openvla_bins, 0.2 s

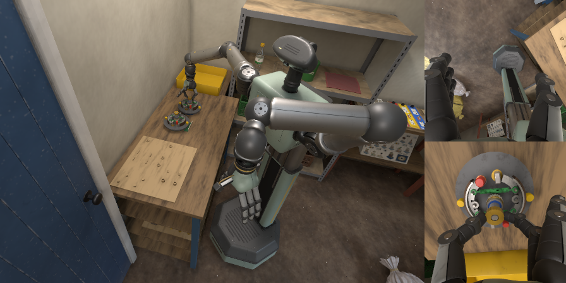R -168 -335 1786, -8 70 71, -96 -25 13, 23, tips 0 -22 144, 23 87 141, 0 19 146, -23 87 141. L 75 170 733, -8 71 70, -52 -63 58, 126, tips 0 76 145, 23 -74 147, 0 -74 147, -23 -74 147. Base. Camera 1135, 8 -71 -70

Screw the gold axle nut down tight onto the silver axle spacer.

128 128 128 126 143 142 17 128 128 128 128 128 128 128 128 128 128 128 128 128 128 128 128 128 128 255 128 128 128 128 128 128 128 128 128 128 128 128 128 128 128
